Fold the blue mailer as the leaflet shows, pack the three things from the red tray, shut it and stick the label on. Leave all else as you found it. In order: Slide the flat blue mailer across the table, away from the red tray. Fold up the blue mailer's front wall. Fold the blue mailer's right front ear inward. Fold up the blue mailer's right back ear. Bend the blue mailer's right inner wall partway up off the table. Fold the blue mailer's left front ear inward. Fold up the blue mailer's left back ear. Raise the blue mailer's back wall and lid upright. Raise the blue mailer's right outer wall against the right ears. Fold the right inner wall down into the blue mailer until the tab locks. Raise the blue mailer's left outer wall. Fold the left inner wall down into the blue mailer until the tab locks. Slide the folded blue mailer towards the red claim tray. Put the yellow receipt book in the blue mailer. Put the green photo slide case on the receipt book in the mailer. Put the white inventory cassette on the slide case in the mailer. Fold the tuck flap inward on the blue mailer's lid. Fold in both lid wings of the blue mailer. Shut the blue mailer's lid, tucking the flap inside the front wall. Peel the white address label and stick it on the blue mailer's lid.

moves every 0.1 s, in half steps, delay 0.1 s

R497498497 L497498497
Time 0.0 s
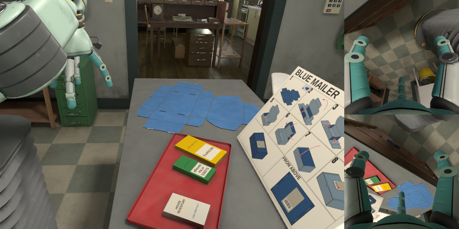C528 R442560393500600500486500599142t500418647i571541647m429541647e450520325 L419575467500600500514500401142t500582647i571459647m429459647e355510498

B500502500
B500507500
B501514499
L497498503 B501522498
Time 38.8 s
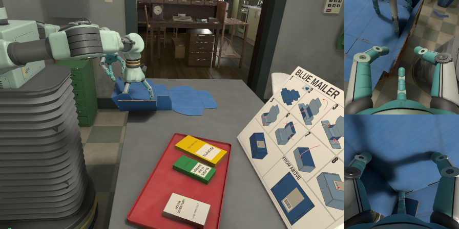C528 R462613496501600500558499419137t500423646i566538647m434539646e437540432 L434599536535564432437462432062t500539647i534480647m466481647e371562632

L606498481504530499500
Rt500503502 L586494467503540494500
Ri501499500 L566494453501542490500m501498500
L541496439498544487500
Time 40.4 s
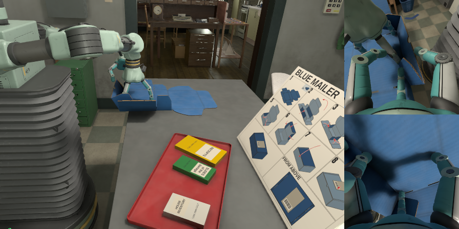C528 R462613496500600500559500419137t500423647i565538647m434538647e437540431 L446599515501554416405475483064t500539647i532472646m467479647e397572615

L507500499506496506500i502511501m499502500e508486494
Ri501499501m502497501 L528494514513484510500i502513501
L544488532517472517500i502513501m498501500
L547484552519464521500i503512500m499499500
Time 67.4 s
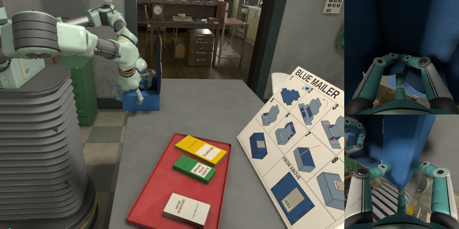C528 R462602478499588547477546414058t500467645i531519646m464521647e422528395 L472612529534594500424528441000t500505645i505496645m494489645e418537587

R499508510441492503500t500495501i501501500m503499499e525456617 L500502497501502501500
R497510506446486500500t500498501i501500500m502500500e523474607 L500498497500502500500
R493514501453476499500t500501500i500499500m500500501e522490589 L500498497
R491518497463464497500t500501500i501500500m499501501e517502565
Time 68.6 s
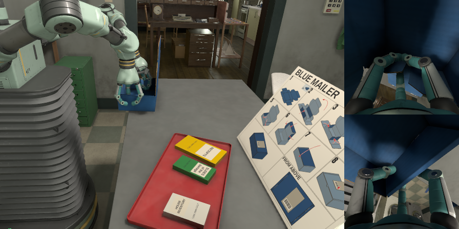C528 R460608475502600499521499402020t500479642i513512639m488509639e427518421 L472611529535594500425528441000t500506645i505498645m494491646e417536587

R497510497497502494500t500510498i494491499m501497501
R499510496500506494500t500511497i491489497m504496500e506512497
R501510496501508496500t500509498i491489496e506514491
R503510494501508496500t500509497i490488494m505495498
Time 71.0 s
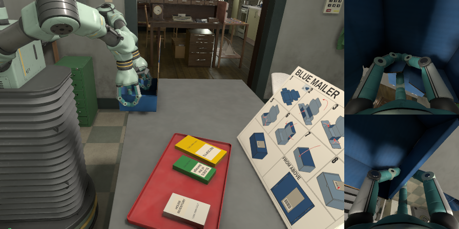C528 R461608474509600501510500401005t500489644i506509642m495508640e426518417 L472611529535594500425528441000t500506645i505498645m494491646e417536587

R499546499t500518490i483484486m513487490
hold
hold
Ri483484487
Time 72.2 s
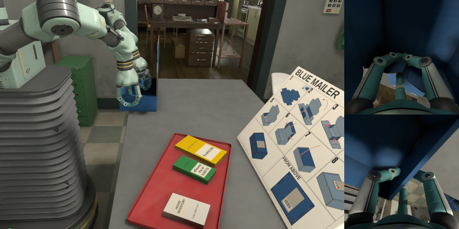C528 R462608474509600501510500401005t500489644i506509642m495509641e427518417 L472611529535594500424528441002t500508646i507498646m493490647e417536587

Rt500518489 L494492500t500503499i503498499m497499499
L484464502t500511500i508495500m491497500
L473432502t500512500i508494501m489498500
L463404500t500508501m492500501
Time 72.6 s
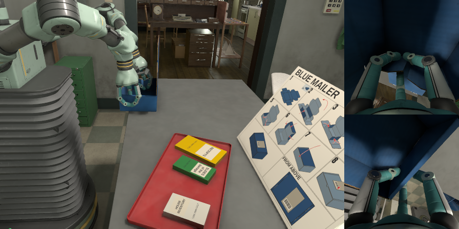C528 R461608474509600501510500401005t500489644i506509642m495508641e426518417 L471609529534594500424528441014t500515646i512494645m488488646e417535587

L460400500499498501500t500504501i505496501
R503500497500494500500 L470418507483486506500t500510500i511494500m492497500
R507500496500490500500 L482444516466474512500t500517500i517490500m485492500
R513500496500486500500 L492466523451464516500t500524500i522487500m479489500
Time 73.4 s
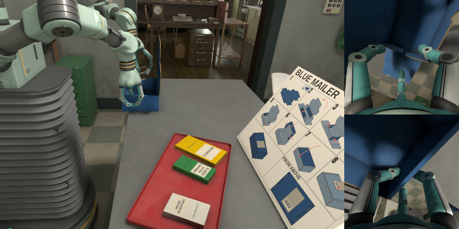C528 R464608473508600502520500402005t500489644i506509642m495508641e427519416 L465590533527593475440496420082t500550647i542476646m458476647e407532602

Rt500499500i501500500m499500500 L496476524444460517500
Rt500498500i502501500m498501500 L496478524444460517500
Rt500497500i503501500m498501500 L495478525444460517500
Rt500497500i504501500m497502500 L493482530445458516500m499500500
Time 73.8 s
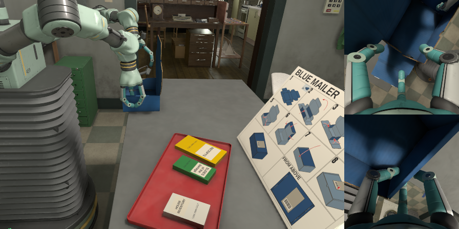C528 R465608473509600502524500403010t500486645i507511643m493509641e427519416 L465587536526584453461465415085t500551646i544475647m457475647e400542612

R499494499t500490501i511503502m491503503 L489488537445458516500
R497462500t500489501i514503503m489503504 L485496550446456517500
R497428500t500492501i511502503m489502504 L483504562448456519500
R499404510500498503500t500497501 L479512575449456520500
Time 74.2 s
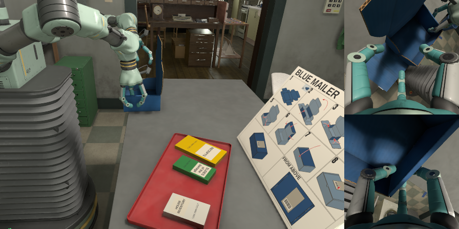C528 R465606473509600502524500403028t500476646i518513645m484512644e427519416 L464585542532570436486437424085t500551646i544475647m456475647e390551621

R500408523499494504500i502500501m495501502 L477520584451454522500
R505438552499486507500 L469530582451454524500
R509470579496480510500 L464538577454454527500
R512502593496476513500 L450552563456456533500
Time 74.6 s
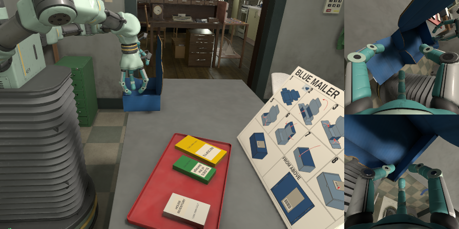C528 R465592478507600502528500404035t500474647i522513646m478513646e424512419 L460588555542555428512418444085t500551646i544475647m456475647e375560630

R512526588496478513500 L440564550461458537500
R506556559499484507500 L427574537462458541500
R502582530 L420578530464458543500
R499596507 L415580526464460546500
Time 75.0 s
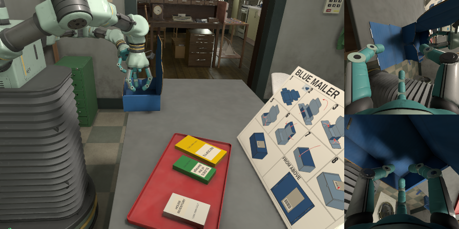C528 R467598491500600500539500408035t500474647i522513646m478513647e429517434 L451599564549548427541414470085t500551646i544475647m456475647e360564635

R499594499e523554514 L415580526464460546500
R497582497 L417582527464460546500
R499566499500500500500 L421578526466462543500
R497542497 L442556519476472533500
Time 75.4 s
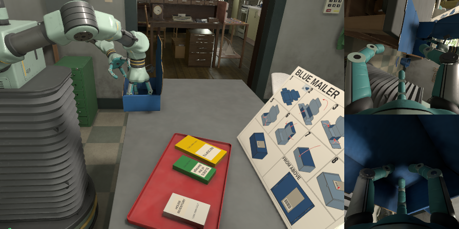C528 R467612492500600500540500408035t500475646i522513646m478513646e432525436 L438612569553547429565424499085t500551646i544475647m456475647e346564637

Ri501499500
R499530496t500499501i501499501
Rt500501500i498497500m501498500
Rt500505499i494495498m506496498
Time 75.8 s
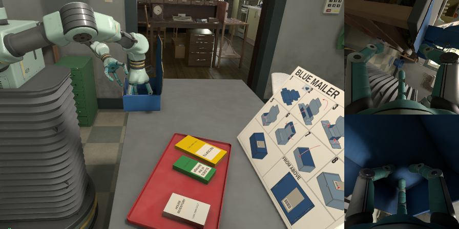C528 R467613492501600500539500408035t500475646i522514646m478514645e433527436 L432618571555547431573432512085t500551646i544475647m456475647e340563638

Rt500506498i492494497m508494497
Rt500507498i492494497m508494497
Rt500504500m504497499
Rt500501501i499498500 L500494497
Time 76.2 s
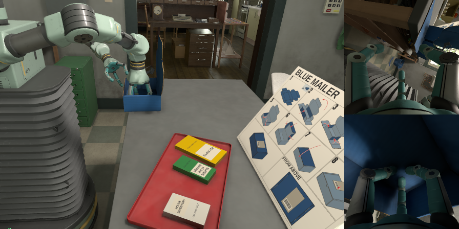C528 R467614493500600501540501408019t500482642i514509643m486509642e433527436 L432618571555547431573432512085t500551646i544475647m456475647e341563638

Rt500498503i502500502m498500502
Rt500496503i504501502m496501502
Rt500495503i505502503m495502503
Rt500494503i506503503m494503503
Ri507503504
Rt500493504m493504504
Ri508504504 L504510493494498503500
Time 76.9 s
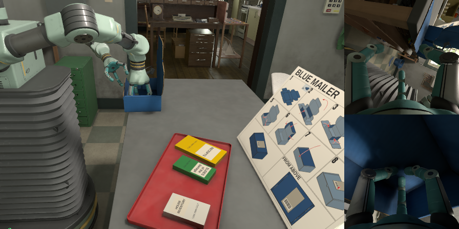C528 R467614492500600501540501408017t500482642i513508642m487508642e433527436 L432617571555547431573432511085t500551646i544475647m456475647e340563638

Rm492504504 L510530487486496506500
L515552482477494509500
Rt500493504 L518564481473490510500
L520558472475490509500e545544491
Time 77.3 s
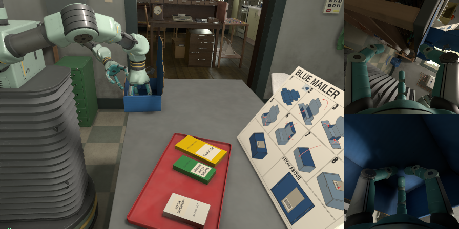C528 R467613492501600501539501408017t500482643i513508643m486508643e433527436 L434622569555543428575436518085t500551646i544475647m456475647e343566637

L518536456482494504500
Ri508504504 L517516440489498500500
L514504432493500496500
L512484439494502494500t500499500m501500500
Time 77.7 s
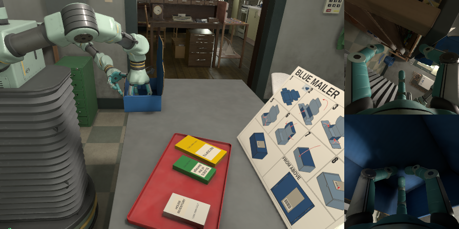C528 R468613492501600501540501408018t500482643i514508643m486508643e433527436 L437629562556537426575440527085t500551646i544475647m456475647e350572636

L508454460499506493500
L508426480504512490500t500497500i497502500m503502500
L508414489508518489500t500494499i492505499m508505499
R496524493 L511416489513524484500t500492499i489506499m511506499
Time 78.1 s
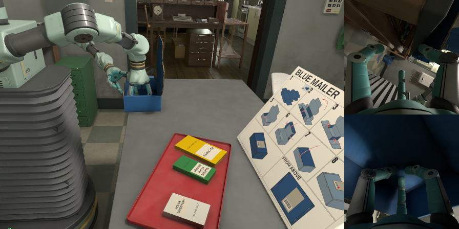C528 R468613492501600501540501408018t500482643i514508643m486508643e433527436 L438622556555534423574437525082t500549646i542475647m458476646e353573636

L513424484514530480500t500501500i501499500m499499500
L515434482517532477500
L520442480517534474500t500506501
L525452477518534473500t500506501
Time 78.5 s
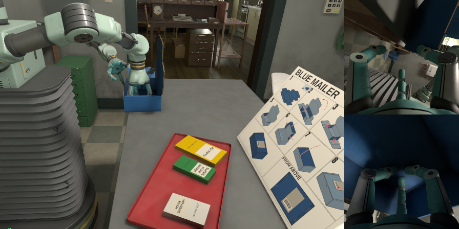C528 R467613492501600501540501408018t500482643i514508643m486508643e433527436 L440610553546535418569428508077t500546646i540477646m460477646e355567636

L528460474517534472500
L531466471517532469500t500506500i502499500m498499500
L534472471515532467500
L535476470515532467500t500505500e561498481
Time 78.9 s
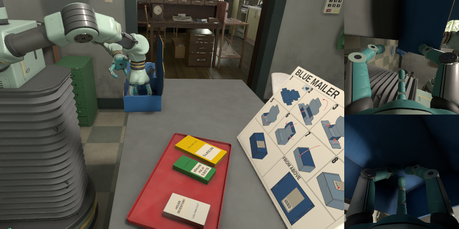C528 R467613492501600501540501408018t500482643i514508643m486508643e433527436 L444604550536536414556418489083t500550647i542475646m458476646e363566634

L535478470514532466500e563496478
L534482466512532467500t500504500i502499500m498499500e562500477
L532484464511530466500t500503500
L532488462511530466500t500503500i502499500m498499500
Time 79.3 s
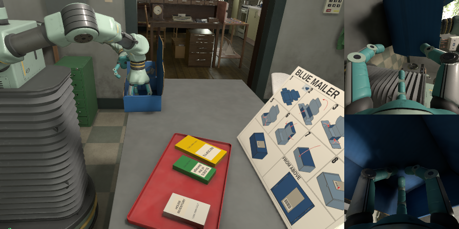C528 R467613492501600501540501408018t500482643i514508643m486508643e433527436 L449601545526537411536411474087t500553647i544475646m456475646e372566631

L532490459510530465500
L527492464508526472500t500501500
hold
hold
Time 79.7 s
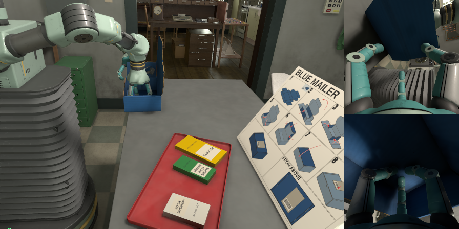C528 R468613492501600501540501408018t500482643i514508643m486508643e433527436 L454599539519537409515407465090t500555647i545474646m455474646e381567627

Lt500499500
L500498497501500499500
hold
Lt500499500
Lt500498500
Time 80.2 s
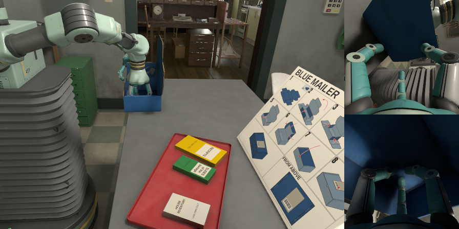C528 R467613492501600501540501408018t500482643i514508643m486508643e433527436 L454599539518537409512407464089t500554647i545474646m455474646e383567626

hold
L500500497
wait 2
L510504476504508493500i501500500
L518508453511514486500t500499500i501500500
L522508443520516483500i500500501
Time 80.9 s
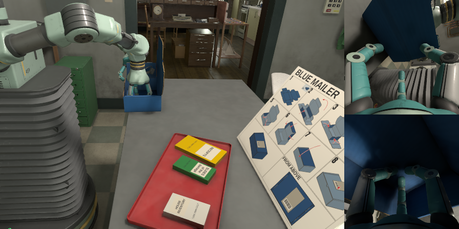C528 R467613492501600501540500408018t500482643i514508643m486508643e433527436 L455600537517538409510407464088t500553647i545474646m455474646e383568626

L518506448530512487500i499500500m501500500
L511504463538506493500t500496500i494503500m505503500
L505502472544502498500t500492500i489506499m511506500
L503502480548498500500t500486498i482511497m518511497
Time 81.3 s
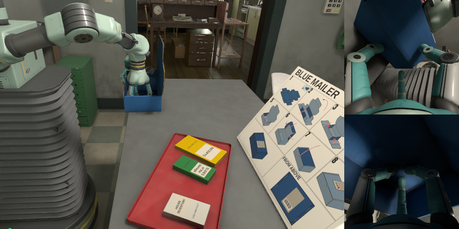C528 R468613492501600501540500408018t500482643i514509643m486509643e433527436 L458601530514550415501414449083t500550646i543475647m458475646e391564621

L500504483548496500500t500486498i484510497m517510497e538414467
L501504484548496500500t500493499i494505499m507504499
L501506484547494498500t500497500i501501500m504502499
L501508487547494498500i503500501m503501500
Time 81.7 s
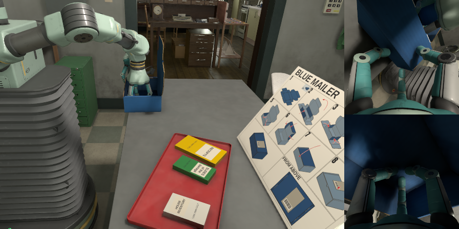C528 R468613492501600500539500408018t500483643i514509643m485509643e433527436 L458602529515570431502430429064t500543646i530481645m463480646e397551617

L501512487548494497500m504501500
L500512489547494495500
L499512490547494495500t500495500i496503499m509504499
L497514492547492498500t500495500i495503499
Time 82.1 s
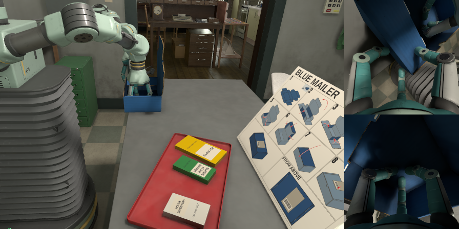C528 R468613492501600500539500408018t500483643i514509643m485509643e433527436 L458604528519585451503449414062t500540645i533481646m466480646e402539609

L497514492547492498500i495503499m506504499
L496518490547490501500t500497501i496503500m505503500
L494520492548490502500e540440405
L496522493544490504500t500500501e538448405
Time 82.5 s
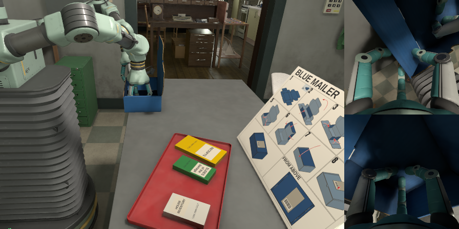C528 R468613492501600500539500408018t500483643i514509643m485509643e433527436 L458606527521594474506472404048t500533645i528484645m473484645e407528599

L496520496540492505500
L497518497533494504500t500496500i495503499m503503499
L497514500527494504500
L496512501521496504500m503503499
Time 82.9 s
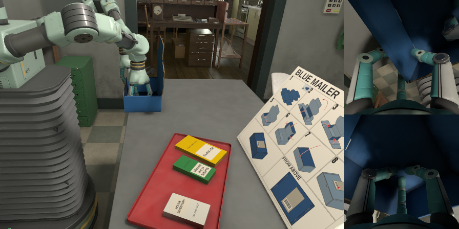C528 R468613492501600501539500408018t500483643i514509643m485509643e433527436 L457608527520598495511493401043t500530645i526485645m476485645e412520585

L497510503516496504500t500498500i494503499m504503499
L497508503t500497500i494503499m505504499
L496506504t500496500i493504499m506504499
Lt500495499i493504498m507504498
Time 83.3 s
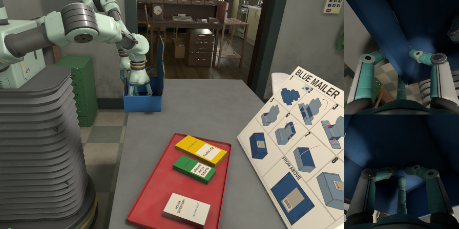C528 R468613492501600501539500408018t500483643i514509643m485509643e433527436 L457609528519598503512501401034t500526644i521487644m479487644e414518579

L497504506500500500500t500494499i493505498m508504498
L497504506t500492498i492505497m508505497
L496502507497500500500t500491498i492505497m508506497
L497498506t500490497i491506496m508506497
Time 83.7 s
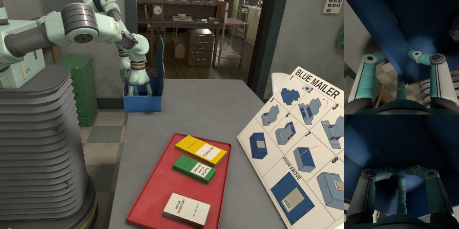C528 R468613492501600501539500408018t500483643i514509643m485509643e433527436 L457609528519598503512500401028t500525645i518489644m483489644e414518579

L497494506t500489496i490507495m509506496
L496490504t500488496m510507496
L497488503t500487495i490507495m510507495
L497488503t500484494i489508494m511508494
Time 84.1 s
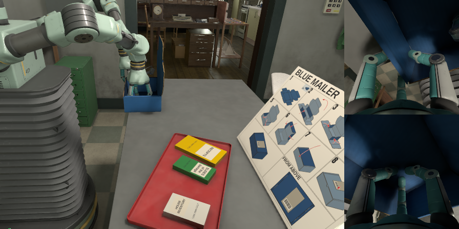C528 R468613492501600501539500408018t500483643i514509643m485509643e433527436 L457609528519598502512499401025t500525645i516490644m485490644e413518581

Li486509493m514509492
Lt500483494i486509492m515510492
Lt500483493i485510491m515510491
Lt500483493i486510491m514510491
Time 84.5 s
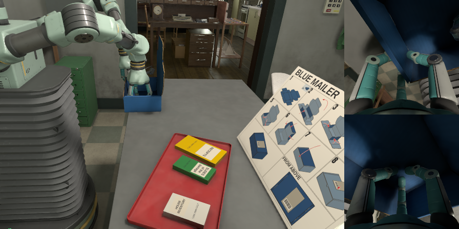C528 R468613492501600501540500408018t500483643i514509643m486509643e433527436 L456608529519598502512500401015t500520645i511492642m489492643e413518581

Lt500484492i486510491m515510490
Lt500484492i485510490m515510490
Lt500485492i485510490m515510489
Lt500484492i484511489m516511489
Lt500483491i483512487m517512487
Lt500483491i482512487m518513487
Lt500482490m519513486
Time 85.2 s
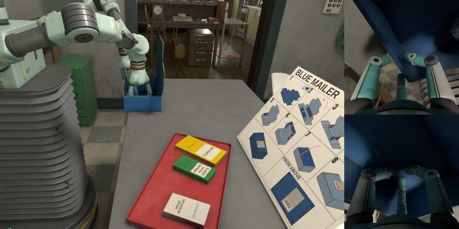C528 R468613492501600501540500408018t500483643i514509643m486509643e433527436 L456608529519598502512500401005t500514644i506494642m493494642e413518581

L500500497i482513486
L500512497
L500526497
L500538497
L499542499501500501500
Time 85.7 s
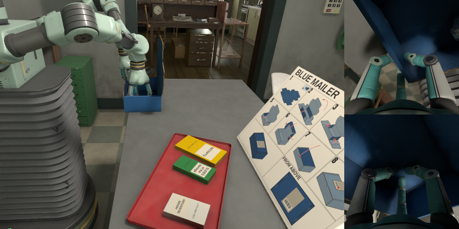C528 R468613492501600501539500408018t500483643i514509643m486509643e433527436 L457609529520598502512499401004t500514644i506494642m494494642e413518581

L499540499
Lt500482490
Lt500483491
hold
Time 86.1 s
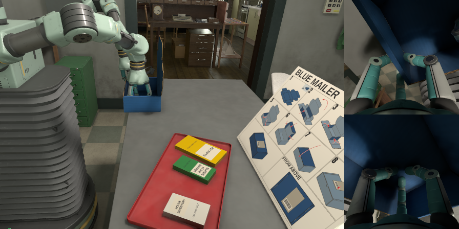C528 R467613492501600501539500408018t500483643i514509643m485509643e433527436 L457610528521598502512499401004t500512643i506493642m496492641e414519581

hold
R496478499 L496516501
R496430499 L494502503
R497384500 L494498503i482514486
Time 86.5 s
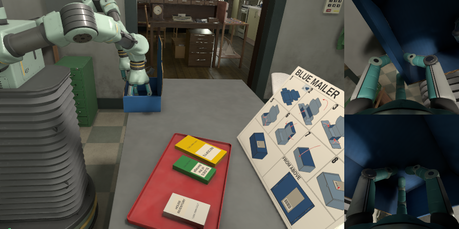C528 R467613491500600500539500408025t500479645i517510645m482510645e433527436 L457609528521598502512499401004t500512643i506493642m496493641e414519581

R496356493501502499500i503502501
R486372455501516490500t500494501i506503501m495503501
R477400410504532482500t500497500i503502500m497502500 Lt500482490
R471424376504544476500t500489500i510506500m490506500
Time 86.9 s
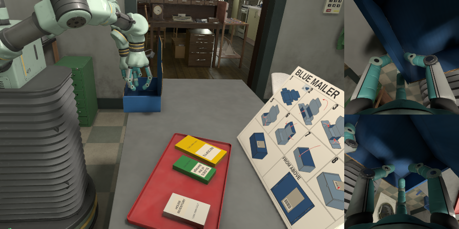C528 R467593489503600500536499407038t500473647i523513647m477513647e428516434 L457609529520598502512499401004t500513644i506494642m495493642e413518581

R469434360507548473500t500482500i516509500m484509500 L496502499
R471438359510550473500t500476500i522513500m478513500
R471440359513550473500t500480500i518510500m482511500e418476355
R471440362513550473500e414492354
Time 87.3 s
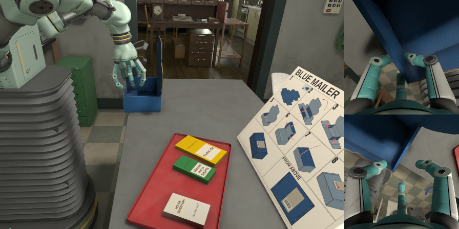C528 R463582467518598502510500400079t500452647i541523647m460523647e417505412 L457609528519598502512500401004t500513644i506494642m495493642e413518581

R469440360514550474500e416518352
R469438360515548473500m498501500e408530356
R471438362518548473500e407552358
R471440362521546473500e404566366
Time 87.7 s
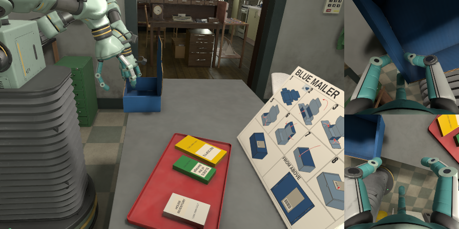C528 R459572444533594503483509402095t500444647i548527647m452528647e402506387 L457609528519598502512500401004t500513644i506494642m495493642e413518581

R472444369520544474500e411576382
R480458404514532483500e437560421
R487476448507518490500e469534461
hold
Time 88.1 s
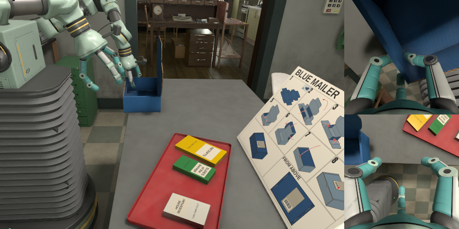C528 R455564424546589504464523410095t500444647i548527647m452528647e387517367 L457609528519598502512500401004t500513644i506494642m495493642e413518581

R499496501
hold
hold
hold
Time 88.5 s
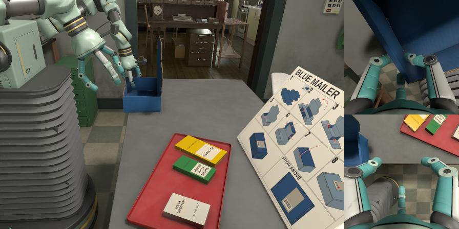C528 R455563423547588504463523410095t500444647i548527647m452528647e385518365 L457609528519598502512500401004t500513644i506494642m495493642e413518581

hold
R497496503
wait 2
R496496501 B503497500
B510489500
B521478500
R506502494 B531467499
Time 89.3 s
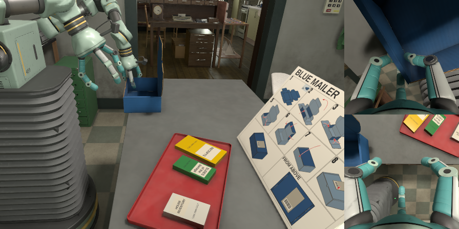C528 R456562422547588503463523410095t500444647i548527647m452528647e387518364 L458609527520598502512499401004t500513644i506494642m495493642e415518579

B538460499
B541457499
B540458500
B535463499
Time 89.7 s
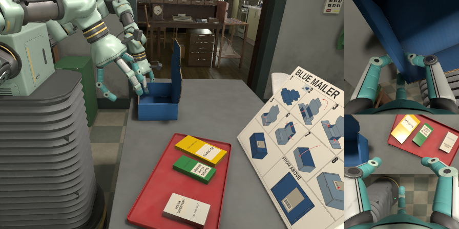C528 R475564405547588504462523410095t500444647i548527647m452528647e402518350 L477609510519598502512500401004t500513644i506494642m495493642e430518565

B526472499
B515484499
hold
hold
